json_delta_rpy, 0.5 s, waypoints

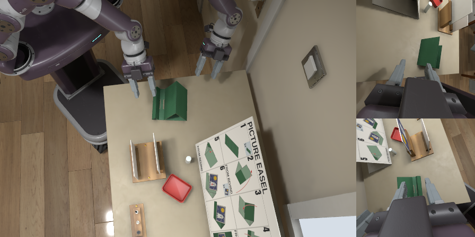R 427 66 162, 52 -22 -83, -63 -76 -19, 49. L 499 287 126, 22 -56 -80, -64 -70 32, 53. Base. Camera 800 -161 1140, -22 24 -95, 67 74 3

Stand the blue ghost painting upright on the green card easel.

{"right": {"position": {"x": 91.3, "y": -80.4, "z": 15.6}, "rotation": {"roll": 2.3, "pitch": -2.1, "yaw": 3.3}}, "left": {"position": {"x": 8.7, "y": 34.9, "z": -2.2}, "rotation": {"roll": 0.3, "pitch": -0.1, "yaw": 0.1}, "grip": 0.59}}
